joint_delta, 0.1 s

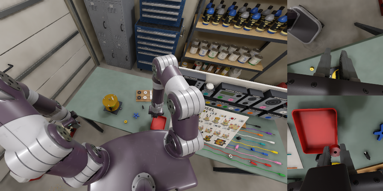R joints -5 33 42 112 -1 -9 -152, 308 -168 97, 1 0 -100, 38 93 1, 23. L joints 32 15 25 122 0 18 -92, 304 339 241, 0 1 -100, 87 50 1, 22. Torso joints 893. Base. Camera 9 -16 895, 53 -12 -84, -22 -98 0

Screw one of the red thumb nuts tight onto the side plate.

R493503497495511507497477 L503509498490502505495500 B516517500
